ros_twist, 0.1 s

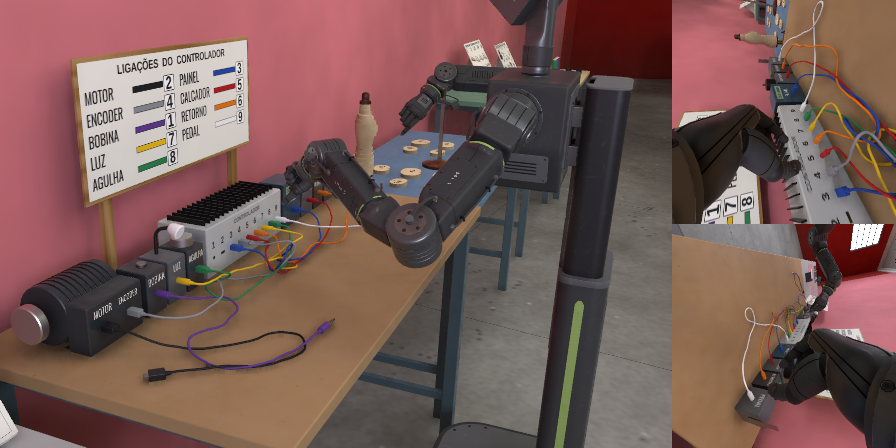R 450 -369 224, 58 5 -81, -9 100 0, 14, tips 12 21 104, 13 58 105, 6 36 62, -8 34 55, -18 33 50. L 548 213 165, 67 10 -74, -22 97 -6, 17, tips 13 -19 104, 13 -60 106, 5 -36 62, -8 -34 55, -18 -33 50. Base. Camera -148 1631 652, 35 -88 -33, -92 -38 2

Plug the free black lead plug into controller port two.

right_twist: {linear: {x: 0.003, y: 0.000, z: -0.002}, angular: {x: 0.00, y: 0.00, z: 0.00}}
right_gripper: {position: 0.014}
right_thumb: {thumb_x: 0.000, thumb_y: 0.000, thumb_z: 0.000}
right_index: {index_x: 0.000, index_y: 0.000, index_z: 0.000}
right_middle: {middle_x: 0.000, middle_y: 0.000, middle_z: 0.000}
right_ring: {ring_x: 0.000, ring_y: 0.000, ring_z: 0.000}
right_little: {little_x: 0.000, little_y: 0.000, little_z: 0.000}
left_twist: {linear: {x: 0.003, y: 0.000, z: -0.002}, angular: {x: 0.00, y: 0.00, z: 0.00}}
left_gripper: {position: 0.017}
left_thumb: {thumb_x: 0.000, thumb_y: 0.000, thumb_z: 0.000}
left_index: {index_x: 0.000, index_y: 0.000, index_z: 0.000}
left_middle: {middle_x: 0.000, middle_y: 0.000, middle_z: 0.000}
left_ring: {ring_x: 0.000, ring_y: 0.000, ring_z: 0.000}
left_little: {little_x: 0.000, little_y: 0.000, little_z: 0.000}
cmd_vel: {linear: {x: -0.003, y: 0.264}, angular: {z: 0.00}}
